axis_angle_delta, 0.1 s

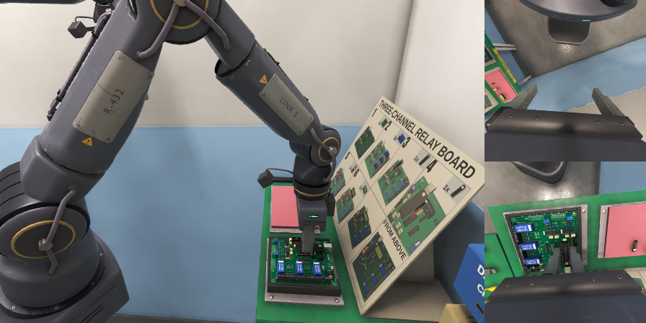R 388 -485 44, 0 0 -100, 91 42 0, 18. L 377 -16 319, 0 0 -100, 0 100 0, 110. Base. Camera -75 -631 460, 76 49 -43, 52 -85 -4

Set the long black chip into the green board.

right position: 0.0 0.0 0.3; rotation: -0.69 -0.70 -0.21 0.1
left position: 0.0 0.0 0.0; rotation: -0.57 -0.82 -0.01 0.1
base: 0.0 0.0 0.0
